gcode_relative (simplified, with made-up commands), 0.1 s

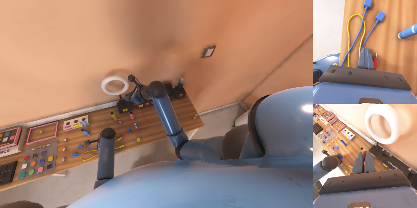R 511 16 1117, 48 60 -64, 78 -62 0, 10. L 392 294 819, 5 56 -83, 100 -9 0, 0. Base. Camera 96 -21 1656, 51 -16 -85, -30 -95 0

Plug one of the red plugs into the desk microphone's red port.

T1 G91 G1 X0.0 Y0.0 Z0.0 A0.0 B0.0 C0.0 S0.2
T2 G91 G1 X1.3 Y-2.6 Z7.9 A0.5 B-0.1 C0.0 S28.0
